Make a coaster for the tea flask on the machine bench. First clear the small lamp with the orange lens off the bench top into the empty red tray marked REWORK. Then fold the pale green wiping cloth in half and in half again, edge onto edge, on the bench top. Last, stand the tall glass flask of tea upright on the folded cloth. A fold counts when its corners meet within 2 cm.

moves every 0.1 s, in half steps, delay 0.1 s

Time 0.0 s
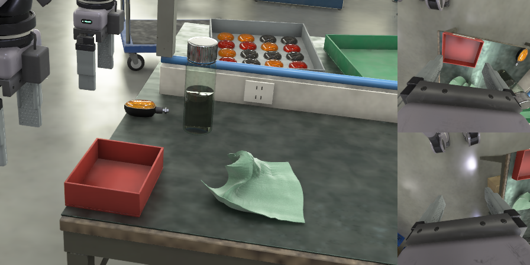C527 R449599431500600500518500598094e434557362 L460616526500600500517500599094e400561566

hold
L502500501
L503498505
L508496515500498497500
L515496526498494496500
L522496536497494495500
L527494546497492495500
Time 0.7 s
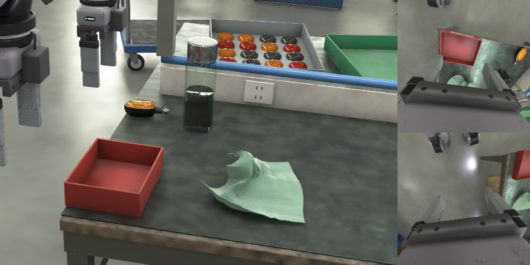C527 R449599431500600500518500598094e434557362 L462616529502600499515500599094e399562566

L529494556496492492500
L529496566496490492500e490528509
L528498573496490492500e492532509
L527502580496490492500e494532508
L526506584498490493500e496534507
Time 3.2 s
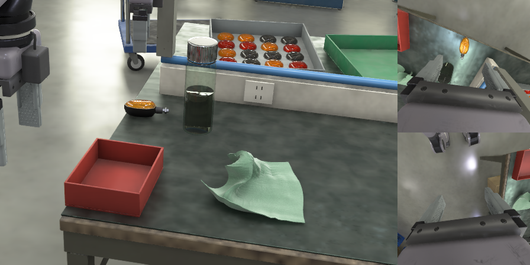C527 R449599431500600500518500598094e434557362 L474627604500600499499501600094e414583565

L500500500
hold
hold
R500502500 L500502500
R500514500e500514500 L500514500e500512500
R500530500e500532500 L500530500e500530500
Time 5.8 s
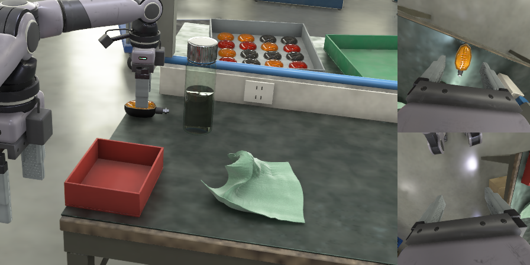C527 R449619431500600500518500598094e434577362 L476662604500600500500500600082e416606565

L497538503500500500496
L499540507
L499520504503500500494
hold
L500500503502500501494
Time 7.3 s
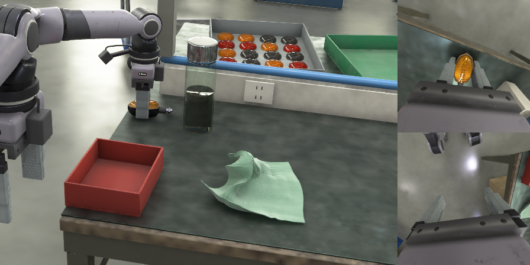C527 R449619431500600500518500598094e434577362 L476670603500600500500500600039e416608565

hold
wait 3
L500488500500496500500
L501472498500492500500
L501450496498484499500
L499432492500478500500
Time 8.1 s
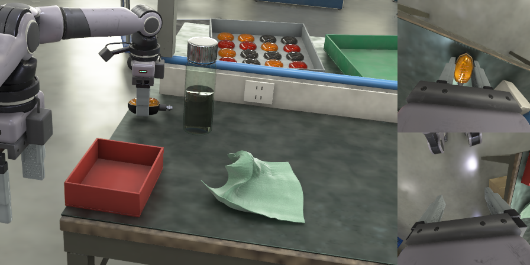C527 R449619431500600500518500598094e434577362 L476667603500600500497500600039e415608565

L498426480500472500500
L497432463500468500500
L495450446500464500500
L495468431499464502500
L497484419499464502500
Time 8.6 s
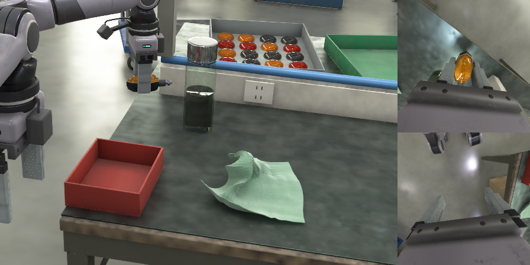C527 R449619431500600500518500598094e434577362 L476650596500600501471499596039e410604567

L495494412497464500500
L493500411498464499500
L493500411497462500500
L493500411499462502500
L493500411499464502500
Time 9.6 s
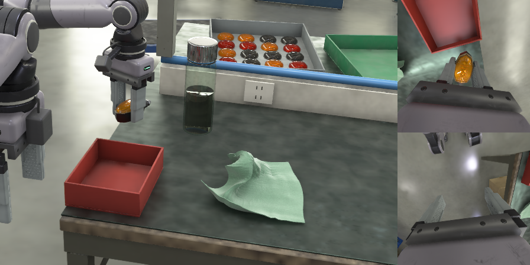C527 R449619431500600500518500598094e434577362 L472648551500600500418500557039e402604569

L493498411500464500500
L492500410500462500500
Re500502500 L493506411500464500500e535496490
L495522425499470502500
L498536443498476499500
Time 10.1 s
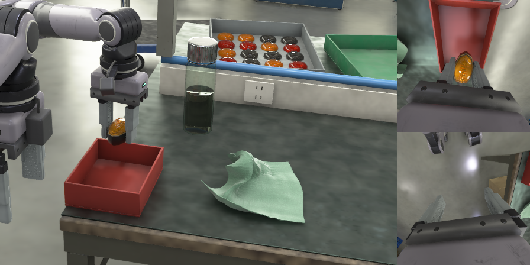C527 R449619431500600500518500598094e434577362 L469648527500600501404500528039e410604567

L497540469500486500500
L499530489
L500516497
L500506500
hold
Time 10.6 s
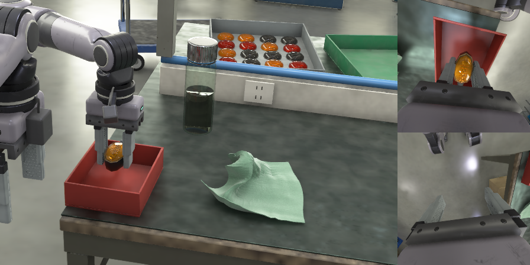C527 R449619431500600500518500598094e434577362 L469656519500600500401500517039e413605566

hold
L500508500
L500520500
L500534500
L500540500
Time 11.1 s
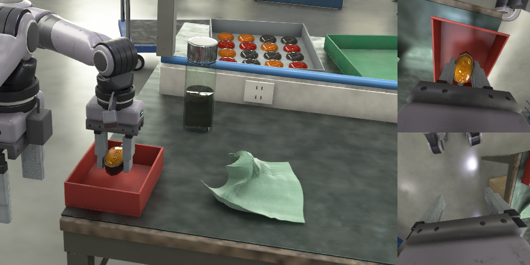C527 R449619431500600500518500598094e434577362 L469659520500600500401500517039e413605566

L499538502
L502530501
L500524500
L500520500500500500519
L500512500
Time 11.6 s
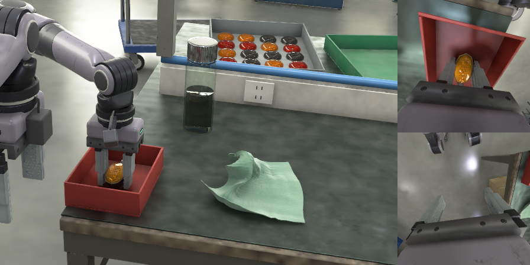C527 R449619431500600500518500598094e434577362 L469668520500600500401500517039e413606566

hold
hold
hold
hold
L500486500
L500470500
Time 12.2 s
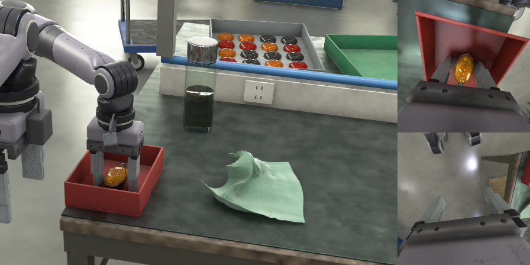C527 R449619431500600500518500598094e434577362 L469668520500600500401500517058e414607566

L500446500
L500426500
L506414502500508500500
L513418506501516498497
L524440512503526497500
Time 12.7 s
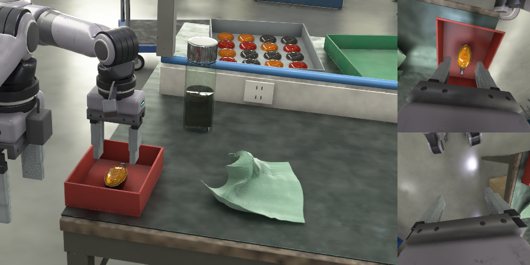C527 R449619431500600500518500598094e434577362 L470651520500600500402500521058e414605566

L530462517501532496500
L533480517501536496500
L532490518504538495500
L533494517504538495500
L533494517504538495497
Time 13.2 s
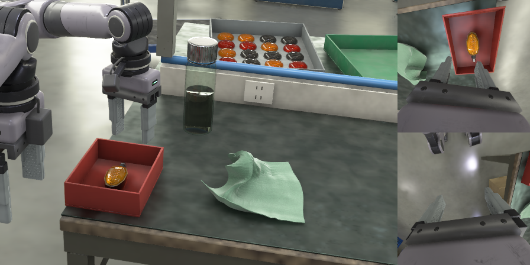C527 R449619431500600500518500598094e434577362 L478643524504600502413503549055e417603564

L534496518502538494500
L534498518502538494500
L533502517504538495500
L533504517504538495500e508494494
L533504517502538494500
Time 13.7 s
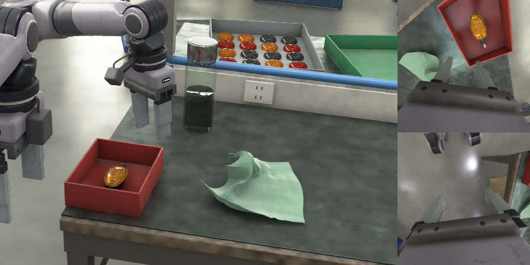C527 R449619431500600500518500598094e434577362 L487643529509600502435504576052e420604563

L532504518502538494497
L533508517504538495500
L533510517504536495500
L533512517504536495500
L533514517502538494497
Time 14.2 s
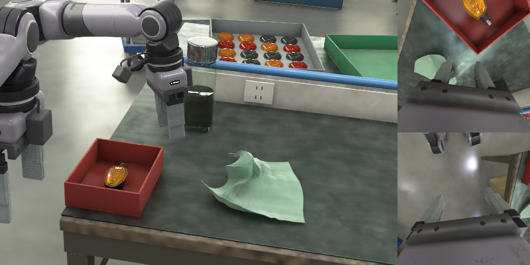C527 R449619431500600500518500598094e434577362 L495645533514599501465504594050e422603561

L533516517502538494500
L533518517504538495500
L533518517504538495500
L533518517502538494500
L531518516502538494500
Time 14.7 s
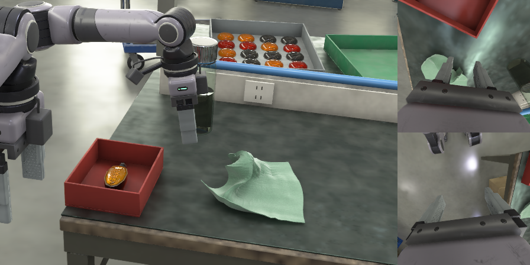C527 R449619431500600500518500598094e434577362 L504649538517598498499503600049e425605560

L530518514504536495500
L524514512504528495500
L516510508503520497500
R500500500 L509504505
hold
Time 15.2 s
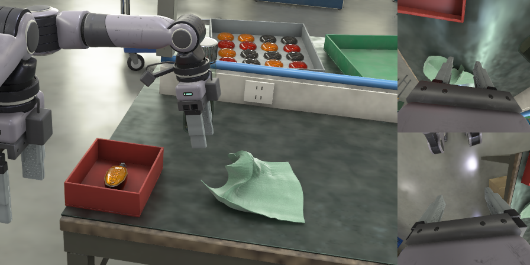C527 R449619431500600500518500598094e434577362 L511653541520598495525500597049e429606558

hold
hold
L502504501498502496500
L506510502496504489497
L512518502493508481500
L516522503491512474500
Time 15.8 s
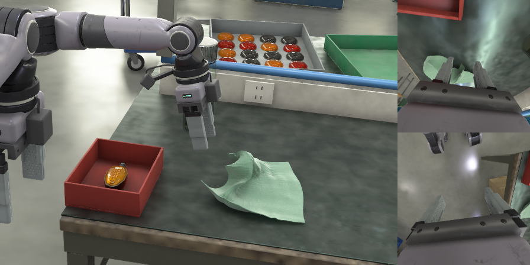C527 R449619431500600500518500598094e434577362 L512654541525597492527500596049e428606558

L517524504489512470500
L517524501489512470496
L517524501489512470496
L519524503489514470496
L519524503489514470496
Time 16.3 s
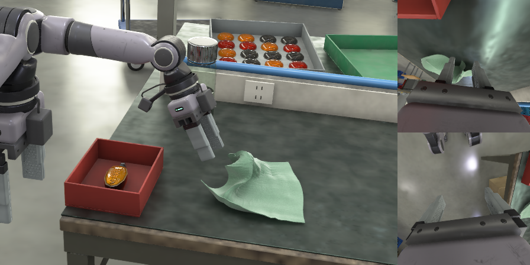C527 R449619431500600500518500598094e434577362 L516661541547585479538502592040e419609563

L521524499490512471496
L527520496492508478500
L530514492494504485500
L534510484496502492500e526506488
L533508483
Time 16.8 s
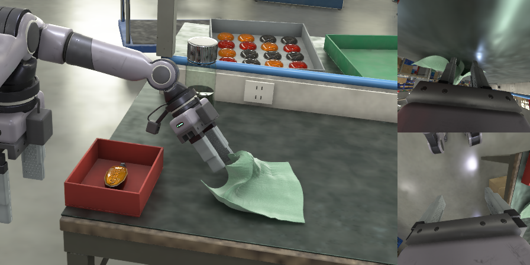C527 R449619431500600500518500598094e434577362 L523666540561572468546500589036e418612563

L528504485
L520504488
L514502493
hold
hold
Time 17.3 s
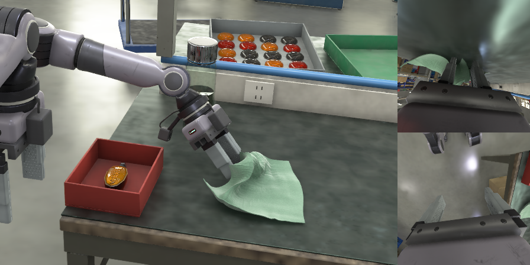C527 R449619431500600500518500598094e434577362 L529667537561572468546500589036e424613560

L497500500500500500496
hold
L500500500
hold
L500500500500500500496
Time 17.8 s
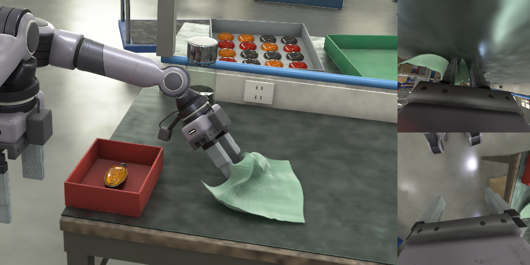C527 R449619431500600500518500598094e434577362 L528667537561572468546500589032e424613560

L500500500
L500500500500500500496
hold
L500500500500500500496
hold
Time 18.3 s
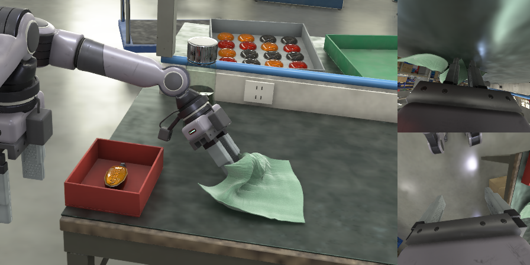C527 R449619431500600500518500598094e434577362 L528667537561572468546500589019e424613560

L500500500500500500496
hold
L500500500500500500496
hold
L500500500500500500497
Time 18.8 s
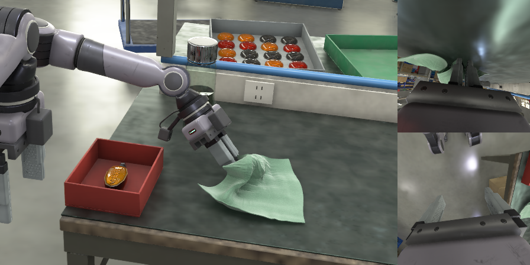C527 R449619431500600500518500598094e434577362 L528667537561572468546500589012e424613560

hold
L500500500500500500497
hold
hold
hold
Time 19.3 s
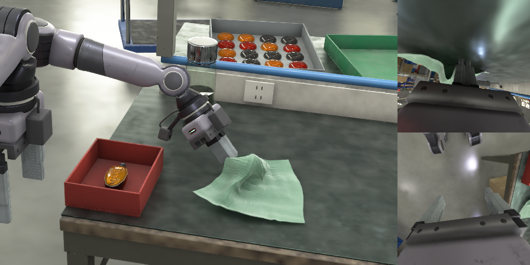C527 R449619431500600500518500598094e434577362 L528667536562572468546500589002e424613560

L499502502500500500497
hold
hold
L500502500502500501506
hold
hold
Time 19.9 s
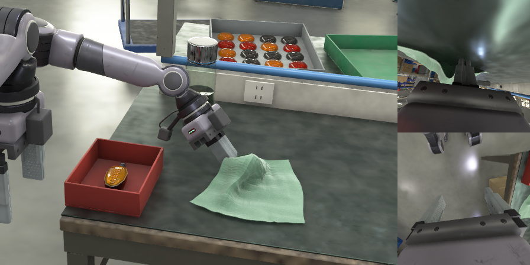C527 R449619430500600500518500598094e434577362 L528667537562572468546500589002e424613560

L495502503503502503500
L488500508505502507500
L476496514510504513500
L464494522516506518500
L455492525521508522500
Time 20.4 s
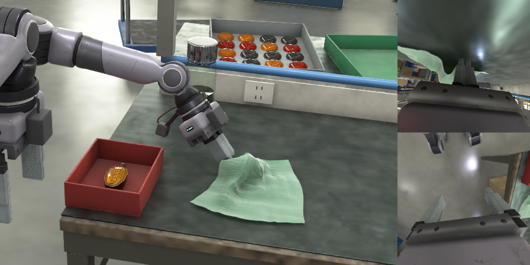C527 R449619431500600500518500598094e434577362 L526666538557576470548499588002e423612561

L453492526519508524500
L451496527519508524500
L451500527519508524500
L453500526518508523500
L451500527518508523500
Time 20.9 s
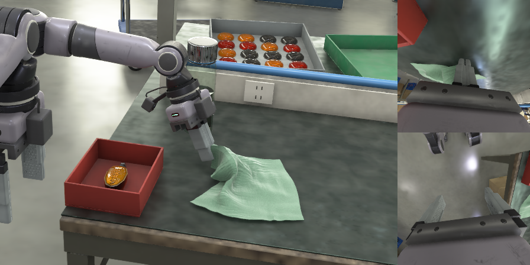C527 R449619431500600500518500598094e434577362 L513665545539590482555494583002e420609562

L460500524516506518500
L472500515511504515500
L485502508
L495502503503502503500
hold
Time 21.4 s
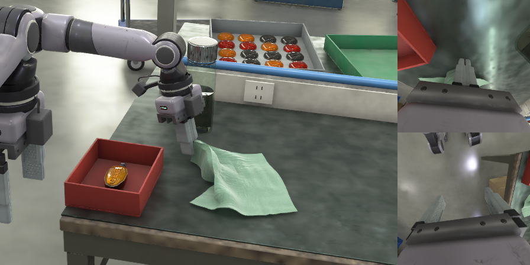C527 R449619431500600500518500598094e434577362 L504665551525597491560492580002e419608563

L500500500
hold
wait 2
L498500499498502506500
L497500497498504512500
L495498493496506520500
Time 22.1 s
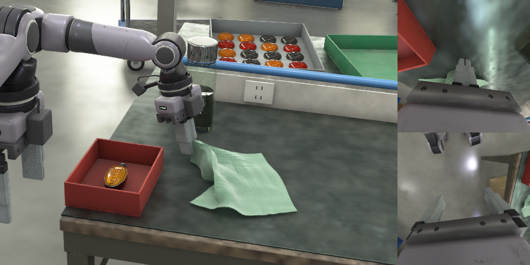C527 R449619431500600500518500598094e434577362 L504665551523597491561493579002e419608563

L494498492495506527500
L494498492494508532500
L492496491496510533500e558492462
L492494491494508532500
L492494494494508529514
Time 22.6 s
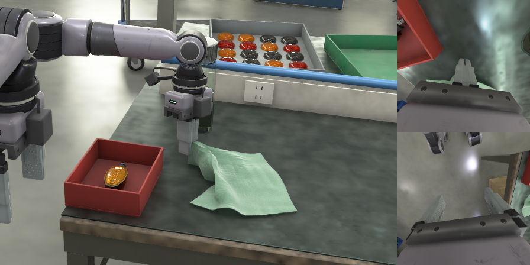C527 R449619431500600500518500598094e434577362 L502665549498599487565511575002e431608556

L491496495496506520500
L490496499498504512522
L486494507502500504500
L484492510504498498510
L483486514508496491500
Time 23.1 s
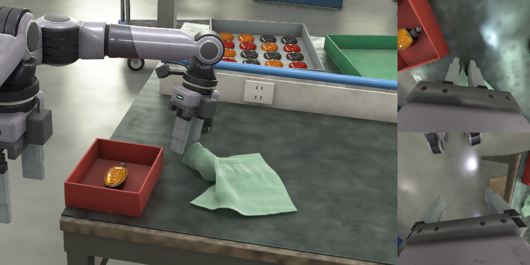C527 R449619431500600500518500598094e434577362 L500663548482597485566524572024e438607550

L482476516510496488500
L490460509516492484500
L499450502518490481500
L503456497516492484500
L501470498509494489500
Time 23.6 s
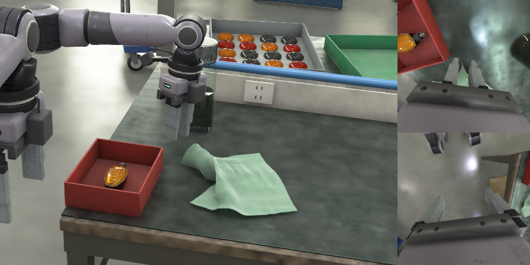C527 R449619431500600500518500598094e434578362 L497655551495600495563507577026e428605558

L501486498505496494500
hold
hold
L500500500
L500500497499500502497
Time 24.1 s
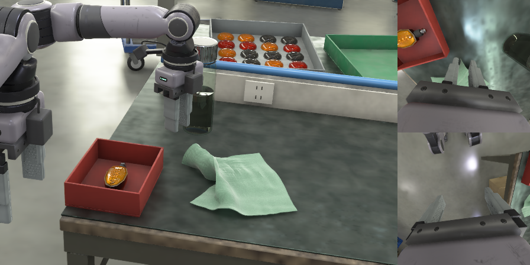C527 R449619431500600500518500598094e434578362 L497651551500600500561500579026e425604560

L503500490
L508502478500498500500
L515506457500496500500
L520506439500494500486
L526508422500492500500
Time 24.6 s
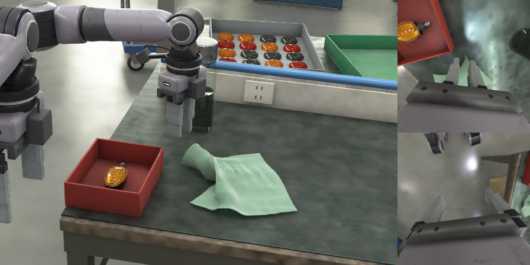C527 R449619431500600500518500598094e434578362 L499652544500600500559500581010e427604558

L526508415500492500491
L528514414500492500500e539498465
L528520419500492500500
L529532433500494500500
L527546449
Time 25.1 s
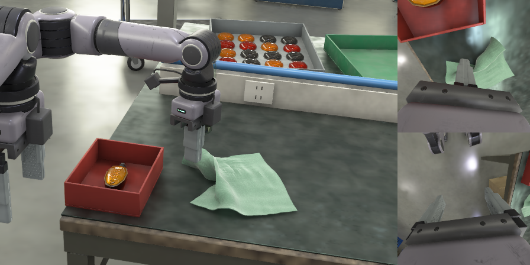C527 R449619431500600500518500598094e434577362 L506655523500600500553500585000e438604550

L521548468
L517546480
L512540489
L507538495
L504532501
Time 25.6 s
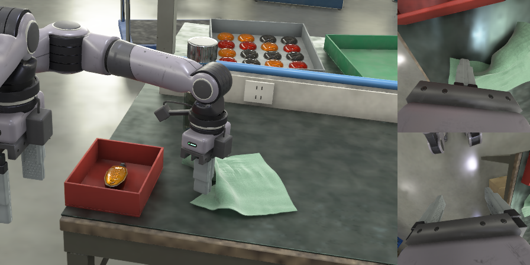C527 R449619431500600500518500598094e434577362 L511667516500600500553500585000e444609544

L503524500
L503512500
hold
hold
L498512496500494500500
L495512493500486500500
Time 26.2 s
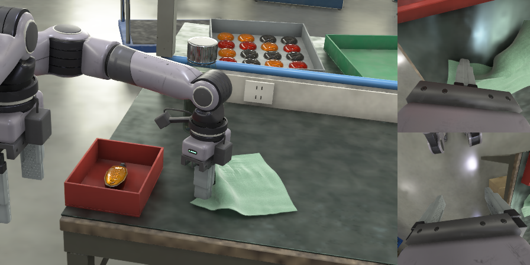C527 R449619430500600500518500598094e434577362 L511670516500600500553500585000e444610543

L486512488500476500500
L480510483500470503500
L475510480500466503500e494496508
L474510478499464502500
L472510477497464503500
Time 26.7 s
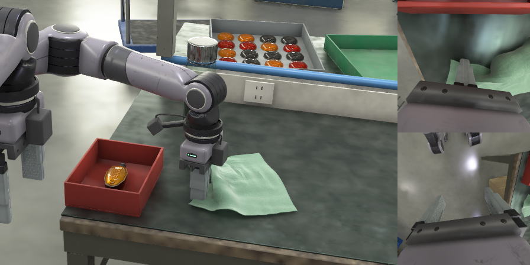C527 R449619430500600500518500598094e434577362 L509670514501600501533499594000e443610545

L475508477499464504500
L478508474499462504500
L479508472499462502500
L479508472499464502500
L482508472497466503500
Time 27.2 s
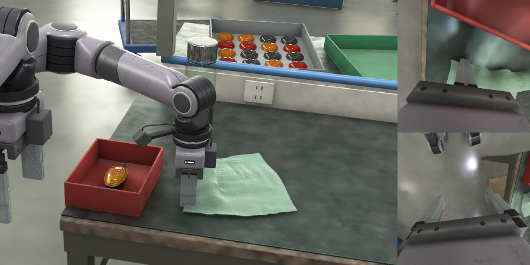C527 R449619431500600500518500598094e434577362 L504670508501600500499500600000e442610546

L485508477499474504500
L488508483500482503500
L492508488499490502500
hold
hold
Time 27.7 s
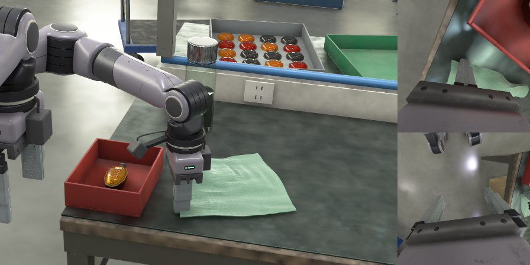C527 R449619431500600500518500598094e434577362 L501670504501600501478499598000e442610546

hold
L495498496
L495486496
L498468509
L500454526
L500458550
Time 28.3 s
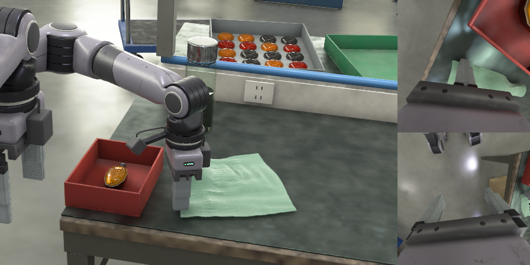C527 R449619430500600500518500598094e434577362 L501667504500600500478500598000e441609546

L501466574e474480528
L501476592
L502482598
L502492598
L500498597
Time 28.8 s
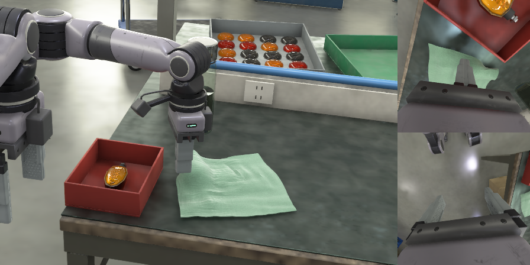C527 R449619430500600500518500598094e434577362 L501658523500600500478500598000e435606553

L501502589
L500502578
L501502555
L500502534
L500502516
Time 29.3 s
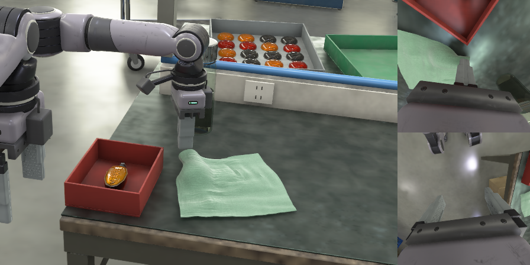C527 R449619431500600500518500598094e434577362 L501658545500600500478500598000e430606557

hold
hold
hold
hold
L500510497500502500500
L498522496500504500500
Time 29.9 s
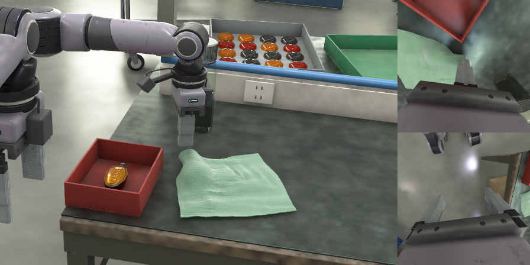C527 R449619431500600500518500598094e434577362 L502659547500600500478500598000e430606557

L498534496500504500500
L495540496500504500500
L495542496500504500500
L494538498
L486526504500504500500e488498508
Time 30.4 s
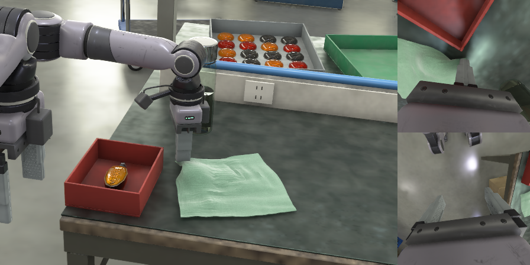C527 R449619431500600500518500598094e434577362 L501668546500600500482500598000e429609557

L477512509500506500500
L467510512500506500500
L464510515500506503500
L464510515500506503500
L470508511500506503500
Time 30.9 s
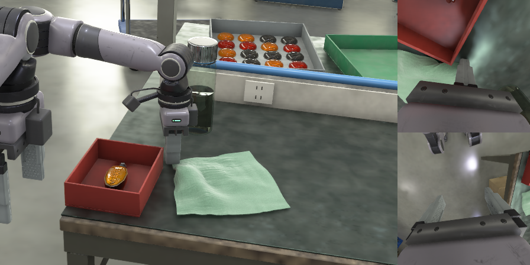C527 R449619430500600500518500598094e434577362 L495670548502600500487500599000e424608561

L480508509
hold
hold
L495494503
L495480503502500504500
L500458500
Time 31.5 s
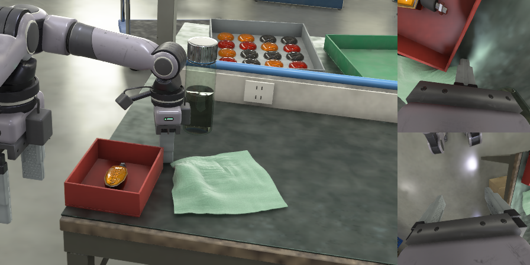C527 R449619430500600500518500598094e434577362 L492670549501600500489501599000e420608563

L505442494500502500517
L517440480500508500500
L529446465499512502538
L545466446499510502500
L550488437500504500515
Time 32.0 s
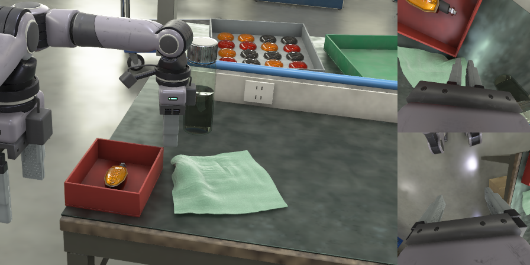C527 R449619431500600500518500598094e434577362 L495657545500600500494500600030e424606561

L541500448
L524502468
L510502485500500500500
hold
hold
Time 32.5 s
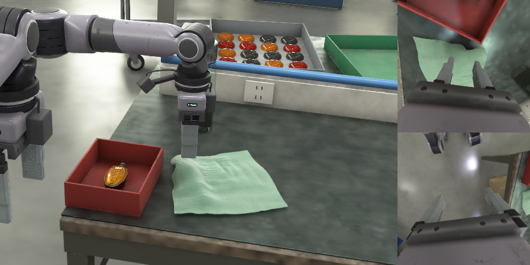C527 R449619431500600500518500598094e434577362 L503655534500600500496500600045e434606554

hold
hold
L493508502
L484518500500500500507
L476532501
L474540500
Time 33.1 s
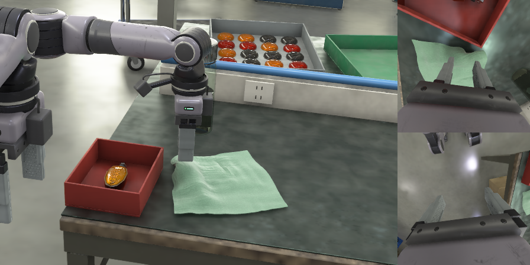C527 R449619431500600500518500598094e434577362 L501658534500600500496500600045e432606555

L483540502e485500511
L496536502e499500502
L506532499
L510532501
L510528501
